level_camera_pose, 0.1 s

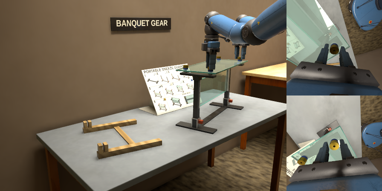R 612 191 1653, 0 100 0, 54 0 -84, 36. L 329 190 1269, -1 100 0, 8 0 -100, 36. Base. Camera 532, -1 25 97, 100 2 0
R653548663500600500554500416036 L582547567499600500508500400036 B500500500

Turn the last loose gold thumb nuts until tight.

R653548663500600500581500441021 L582548567499600500540500408021
